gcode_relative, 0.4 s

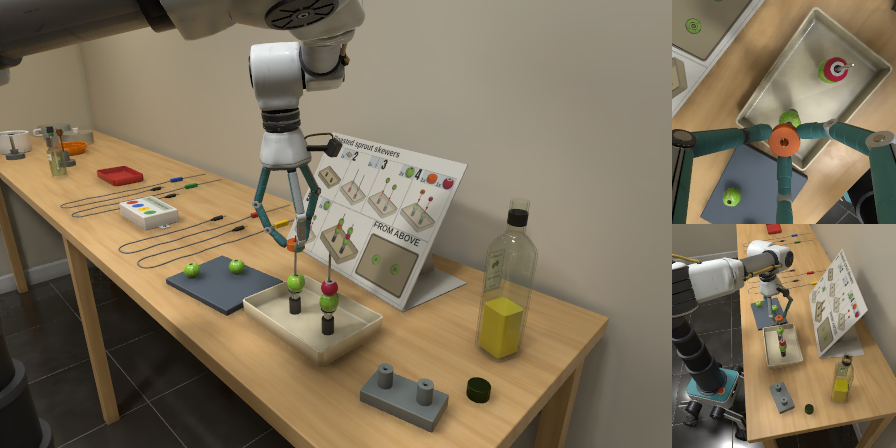R 490 58 148, 9 5 -99, -87 -48 -10, 27, tips 0 -20 198, 17 10 198, -16 10 198. Camera 288 -672 474, 33 87 -36, 93 -36 0

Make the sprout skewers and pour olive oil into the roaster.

G91 G1 X-0.7 Y0.5 Z-33.9 A0.0 B0.0 C0.0 S12.0
